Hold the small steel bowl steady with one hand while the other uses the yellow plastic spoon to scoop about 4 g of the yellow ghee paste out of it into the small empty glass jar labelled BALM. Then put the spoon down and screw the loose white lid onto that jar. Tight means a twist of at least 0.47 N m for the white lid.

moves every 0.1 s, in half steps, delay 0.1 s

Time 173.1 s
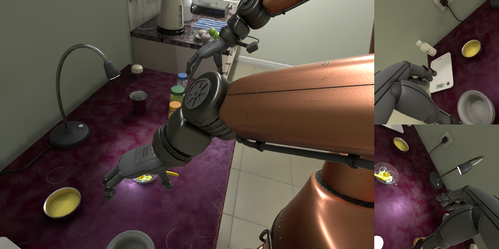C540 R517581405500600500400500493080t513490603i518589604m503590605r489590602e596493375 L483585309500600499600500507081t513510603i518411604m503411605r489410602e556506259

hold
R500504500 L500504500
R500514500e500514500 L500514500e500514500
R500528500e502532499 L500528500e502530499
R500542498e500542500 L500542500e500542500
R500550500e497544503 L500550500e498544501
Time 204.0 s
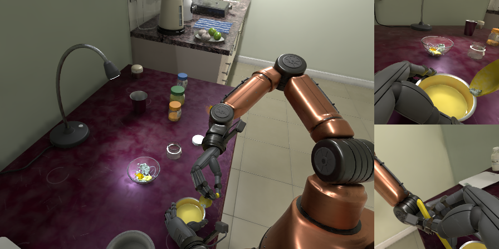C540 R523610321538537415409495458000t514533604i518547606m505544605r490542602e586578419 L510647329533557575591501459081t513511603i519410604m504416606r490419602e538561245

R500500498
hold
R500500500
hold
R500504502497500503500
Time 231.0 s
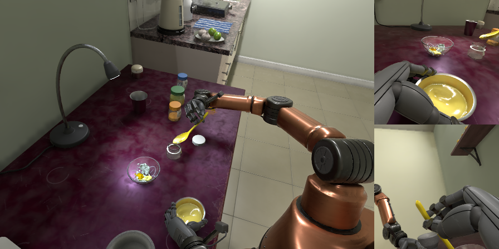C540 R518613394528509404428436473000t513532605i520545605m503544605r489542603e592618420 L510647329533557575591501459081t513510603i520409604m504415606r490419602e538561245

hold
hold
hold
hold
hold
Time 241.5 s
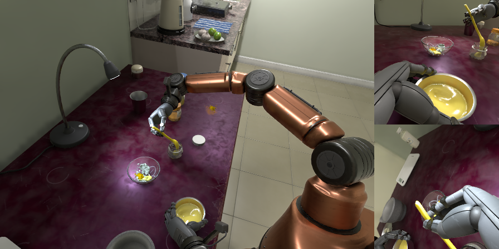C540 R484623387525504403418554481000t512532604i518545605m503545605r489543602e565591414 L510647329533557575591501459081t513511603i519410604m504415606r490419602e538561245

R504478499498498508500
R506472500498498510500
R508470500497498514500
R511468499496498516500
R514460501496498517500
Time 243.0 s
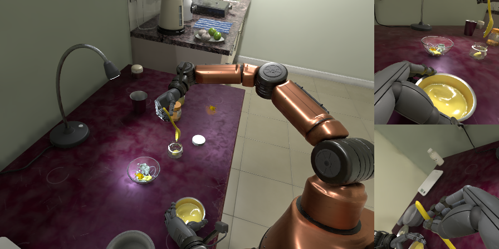C540 R491606387527504404408530475000t513532604i518545605m503544606r489543602e574586417 L510647329533557575591501459081t513511603i519410604m504416606r490419602e538561245

hold
hold
L498504500500494500500
L496504501500488500500
Rm501493497 L493502502499480498500t500490502i497514504
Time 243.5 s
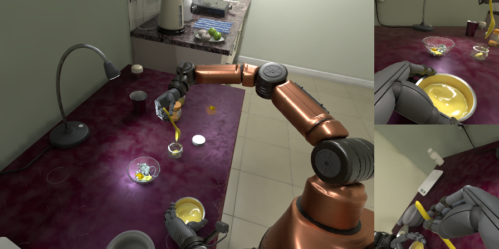C540 R491606387527504404408530475000t513532604i518545605m503544606r489543602e574586417 L509647329530557576593501462081t513511603i520410604m504416606r490419602e538561246

L489504503499472498500
L484504504498466500500
L484504504498462500500
L484504504499462498500i497513504
L484506504499462498500
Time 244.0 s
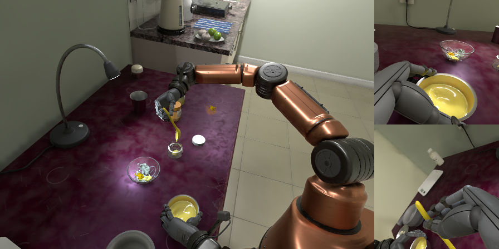C540 R491606387527504404408530475000t513532604i518545605m503544606r489543602e574586417 L505647331508557582600501490081t514510603i519410604m504416606r490419602e539557255

L484506504498462500500
L484506504498462500500
L484506504499462498500
R498500500502500500500 L486506505499462498500t497492501m500504500
R499498496503498503500 L486508507499462498500
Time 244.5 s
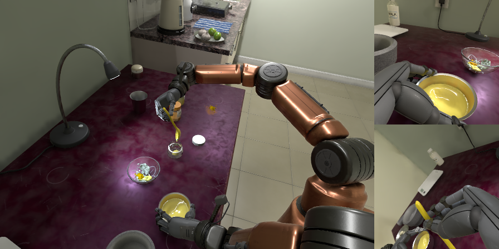C540 R491606387527505404408530475000t513532604i518545605m503544606r489543602e574586417 L500647332479557580597500525081t515510603i519410604m504416606r490419602e542555268

R500496490504494507500 L484508506499462498500
R500494482509486515500 L480508505499462498500t496493501i497512503
R502492476512482519500 L476508506500462498500t496495501i497510503m500503500
R501490471513480522500 L469506507500462498500t496497500i497509502m500502500r500499500
R501492469515478524500 L466506506499462498500t497498500i497507502m500501500
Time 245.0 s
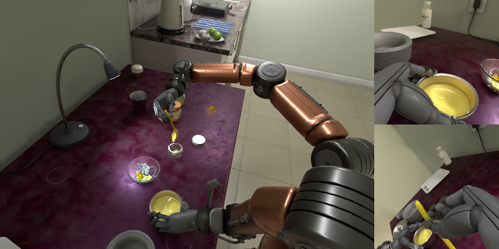C540 R492605383536516408408521467000t513532604i518545605m503544606r489543602e572585416 L494647333453557568582500557081t514509603i520410604m504417606r490418602e545556281

R502498467515478524500 L462506505500464498500t497498500
R502502467515478524500m501493496r501497499 L460506504500464498500t498499500i497506502
R504506468515478524500 L458506504500462498500i497507502
R504510468515480524500e491502496 L458506504500464498500t498492502i497510503m500503500r500501500
R503512470515480524500 L454506503500472498500t498489502i497511503
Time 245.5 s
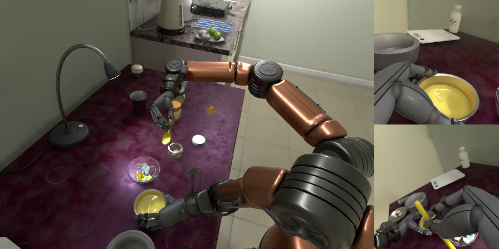C540 R493606374548540422414504449000t513532604i518545605m503544606r490544602e567584413 L481647334432557545555500583081t513510603i520411604m504417606r490418602e546563292

R504512468515478524500 L450506502500482498500
R504512466515478524500 L440506500500494500500
R504512468515478524500 L433506498500504500500t498494501i497510502m500502500
R504514468515478524500 L431506497502510499500t498498500i497508502m500501500r500499500
R504516468515478524500 L429506495502514499500t498500500i497507502m501501500
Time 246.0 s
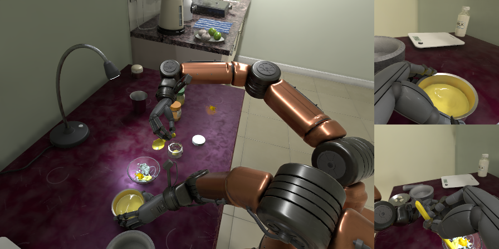C540 R494611366551561439427493432000t513532604i518545605m503544606r490544602e564583411 L465647334430557542552501585081t513507603i519409603m504416605r490418602e542570292

R504520468515480524500 L429506495500514498500t498501500i497507502
R504526468515480524500 L429504497500514498500m500501500
R506532468515478524500 L430504499502516500500
R506534468513478524500 L430504501502518500500t499494501i498509503m500502501r500501500
R502540474512482519500 L429504503500518500500t499490502i498512503m500504500
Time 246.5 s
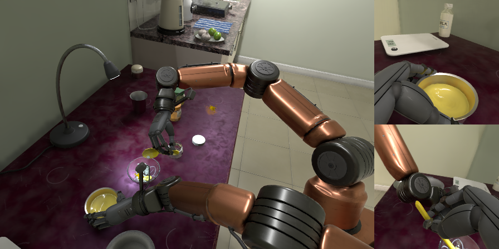C540 R496618358545578456443488419000t513532604i518545605m503544606r490544602e562582410 L448647333435557551562501578081t513511603i519410604m504416605r490418602e538576288

R499546481509488515500e494522500 L430504501500516500500t499490502i498513504m500504501
R497552489506494510500 L432506502502516499500t499493501i497511503
R493552496 L435506502502516499500t499495501i497509503
R494546500 L452506501500512500500t499498501i497508503m500502500r500499500
R494536500500498500500 L469506501500508500500t498499500i497507502m500501500
